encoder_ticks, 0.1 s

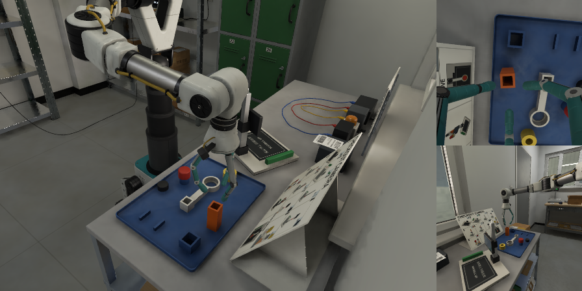R joints 79 44 -86 54 -95 82 31, 659 -357 880, -1 0 -100, -93 36 1, 53, tips 0 -33 199, 28 16 199, -29 17 200. Torso joints 397. Base. Camera 995 -804 1407, -50 65 -56, 77 64 6
2951,2552,1072,2666,972,2984,2400,53,0,-33,199,28,16,199,-29,17,200,397,0,0,2048

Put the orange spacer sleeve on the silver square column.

2930,2544,1070,2629,968,2955,2338,53,0,-33,199,28,17,199,-29,17,200,397,0,0,2048
